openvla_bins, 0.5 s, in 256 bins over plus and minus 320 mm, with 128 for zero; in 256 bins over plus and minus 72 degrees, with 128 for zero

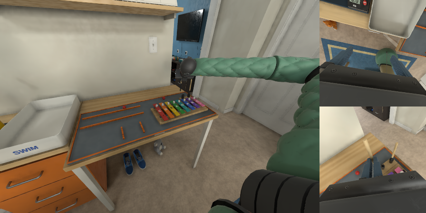R 159 -198 769, 4 5 100, 100 4 -4, 7. L -658 12 254, 0 83 56, 92 -23 33, 110. Base. Head -24 34. Camera 1225, 0 -83 -56

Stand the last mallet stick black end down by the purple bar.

138 135 138 137 123 124 0 128 128 128 128 128 128 255 128 128 128 128 128
